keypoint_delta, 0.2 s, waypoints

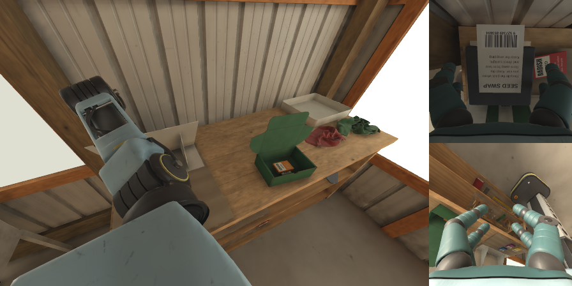R 448 360 -36, -14 97 21, -46 12 -88, 40, tips 18 -28 131, 19 28 131, -19 28 131, -19 -28 131. L -465 530 598, -14 94 31, 91 0 41, 112, tips 19 78 124, 19 -78 124, -19 -78 123, -19 78 124. Base. Head 60 42. Camera 1477, 0 67 74, 100 0 0

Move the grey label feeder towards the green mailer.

R500500500502499504498501497t500500500i500500500m500500500r500500500 L497512504505503490505504490t500500500i500500500m500500500r500500500 B500500500
